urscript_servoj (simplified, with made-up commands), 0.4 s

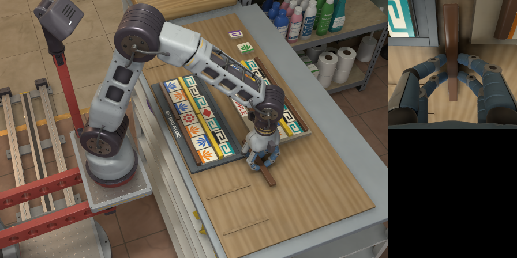R joints 31 15 110 0 55 -34, 728 -249 31, 0 0 -100, 100 4 0, 15, tips 18 -16 146, 18 16 146, -18 16 147, -18 -16 146. Torso joints 245. Base. Camera 245 -946 1165, 23 60 -77, 93 -36 0
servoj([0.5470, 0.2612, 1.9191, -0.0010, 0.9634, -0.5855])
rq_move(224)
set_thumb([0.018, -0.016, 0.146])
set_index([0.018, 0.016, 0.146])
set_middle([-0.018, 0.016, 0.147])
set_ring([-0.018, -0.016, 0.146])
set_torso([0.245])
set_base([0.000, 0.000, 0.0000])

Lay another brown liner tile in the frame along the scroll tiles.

servoj([0.4731, 0.2717, 1.8511, -0.0802, 1.1572, -0.4564])
rq_move(254)
set_thumb([0.018, -0.009, 0.144])
set_index([0.018, 0.003, 0.142])
set_middle([-0.018, 0.003, 0.142])
set_ring([-0.018, -0.003, 0.142])
set_base([0.000, 0.000, 0.0001])
